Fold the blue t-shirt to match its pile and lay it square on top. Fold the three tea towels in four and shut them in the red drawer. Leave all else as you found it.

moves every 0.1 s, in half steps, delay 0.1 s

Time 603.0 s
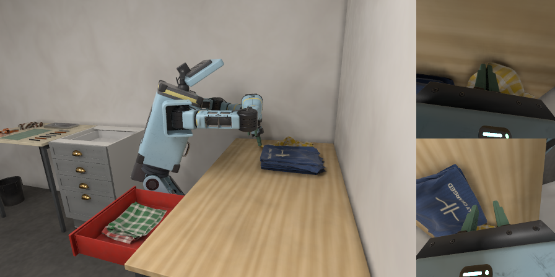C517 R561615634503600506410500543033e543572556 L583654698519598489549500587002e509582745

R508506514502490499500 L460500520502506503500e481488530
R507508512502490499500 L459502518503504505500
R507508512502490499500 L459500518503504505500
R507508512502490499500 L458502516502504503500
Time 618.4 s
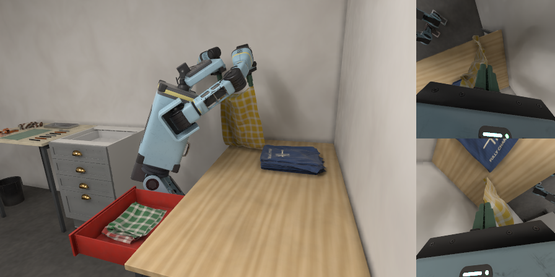C517 R564542662523596515422528444001e532526589 L521542717520597516577475559002e470525764

R485464460503514501500e485470460 L511464495501514497500e499482487
R487468459502514499500e485474464 L510468494502514496500e502484487
R488474461502512499500e489482467 L512474493502514496500e502486487
R487478463502512499500 L512478493501514497500
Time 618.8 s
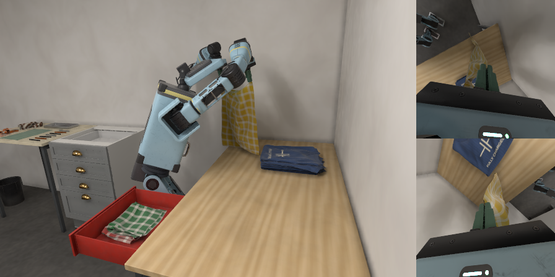C517 R561535653525596515417529452001e529521581 L524535715523596514582473550002e470521761

R488478465500514500500 L512478493501514497500
R486478466500512500500 L512478493501514497500
R485480464500512500500 L512480493502514499500
R485480464501512497500 L514480492502514499500
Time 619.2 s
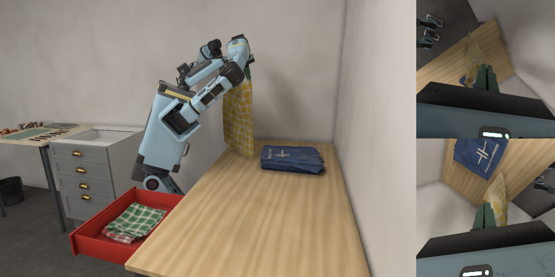C517 R558531646527595512413530461001e527519575 L526530714526596512587471540002e472519758

R488482465501514497500 L514482489501512497500
R486484466500514500500 L514484489501512497500
R485484464500512500500 L515486491501514497500
R485486464500512500500 L515486491501514497500
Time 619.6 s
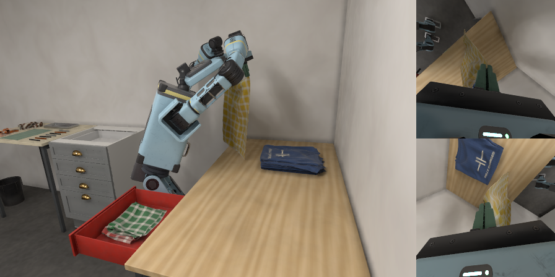C517 R555527639529595510410531469001e526517571 L529527711528595510590470533002e474518756

R485488464500514500500 L516488488501514497500
R484492465499512498500 L518490487501514497500
R486494466499512498500e487492471 L519494489502514499500e505494490
R486496469500512500500 L517496490502514499500
